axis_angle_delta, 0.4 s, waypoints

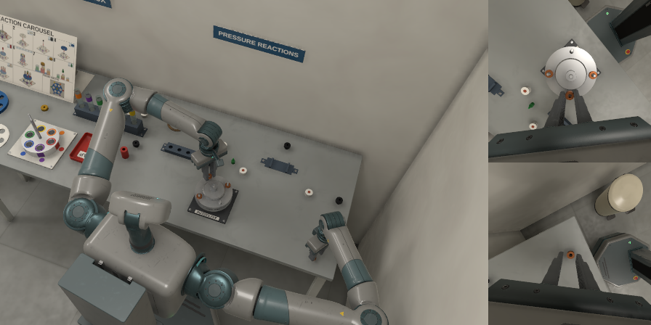R 437 -456 40, 0 1 -100, -90 44 0, 32. L 496 33 125, 0 0 -100, -90 45 0, 21. Base. Camera -333 -439 1623, 52 21 -83, 46 -89 6

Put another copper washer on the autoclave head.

right position: 0.0 0.0 0.0
left position: 0.3 0.9 -0.4; gripper: 1.2
base: 0.0 0.0 0.0
